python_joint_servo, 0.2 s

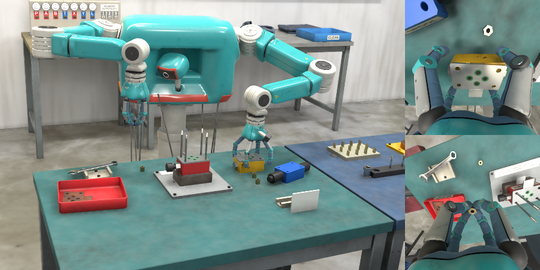R joints 83 54 -70 105 -86 91 -153, 446 -188 195, -1 -1 -100, 76 66 -1, 7, tips 0 -10 123, 11 0 123, 0 11 123, -12 0 123. L joints 59 54 -70 114 72 -83 -142, 390 212 39, 0 0 -100, 83 -55 0, 104, tips 0 59 123, 59 0 123, 0 -59 123, -59 0 123. Torso joints 470. Base. Camera 1977 -307 707, -92 20 -34, 19 98 5
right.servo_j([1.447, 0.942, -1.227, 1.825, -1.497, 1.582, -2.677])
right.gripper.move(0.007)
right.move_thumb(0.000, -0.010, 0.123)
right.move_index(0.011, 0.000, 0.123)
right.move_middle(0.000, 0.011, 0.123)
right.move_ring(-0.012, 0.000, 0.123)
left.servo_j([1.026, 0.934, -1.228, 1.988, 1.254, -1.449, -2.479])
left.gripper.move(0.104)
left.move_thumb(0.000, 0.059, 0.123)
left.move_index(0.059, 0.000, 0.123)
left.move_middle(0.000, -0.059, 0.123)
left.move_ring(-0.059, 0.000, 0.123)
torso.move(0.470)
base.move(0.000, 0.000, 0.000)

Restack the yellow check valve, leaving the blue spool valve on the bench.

right.gripper.move(0.000)
right.move_thumb(0.000, 0.002, 0.116)
right.move_index(-0.009, -0.003, 0.111)
right.move_middle(0.000, -0.007, 0.112)
right.move_ring(0.007, -0.003, 0.111)
left.servo_j([1.027, 0.933, -1.227, 1.983, 1.256, -1.448, -2.482])
left.move_thumb(0.000, 0.058, 0.123)
left.move_ring(-0.058, 0.000, 0.123)
